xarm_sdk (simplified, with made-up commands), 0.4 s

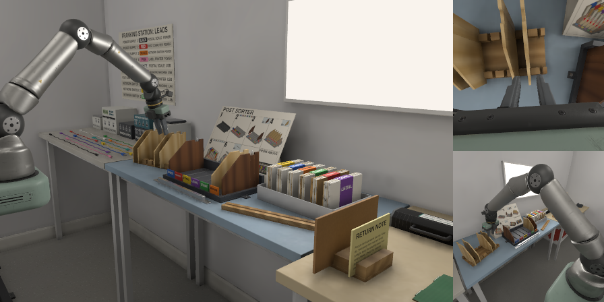R 668 180 966, 29 7 -96, 26 -96 0, 26. Base. Camera -130 -1314 1238, 60 78 -21, 79 -61 0
arm.set_servo_cartesian([668.0, 179.6, 965.8, 179.8, -17.1, 15.3])
arm.set_gripper_position(201)
base.move(0.0, 0.0, 0.0)

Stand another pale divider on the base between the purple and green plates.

arm.set_servo_cartesian([682.0, 183.2, 960.6, 179.8, -17.2, 15.3])
